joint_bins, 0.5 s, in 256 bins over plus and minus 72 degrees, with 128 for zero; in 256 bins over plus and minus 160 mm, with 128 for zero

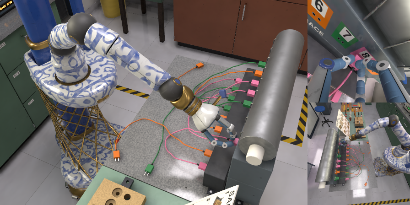R joints 6 49 29 80 49 -5 -2, 794 189 968, 79 33 -53, 53 -79 30, 8, tips 0 -18 146, 0 0 138, -12 13 145. Torso joints 493. Base. Camera 1103 -331 1754, -55 40 -73, 64 77 -6

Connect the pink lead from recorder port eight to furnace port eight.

132 127 133 132 126 125 128 27 128 115 133 133 131 130 115 140 135 128 128 128 128
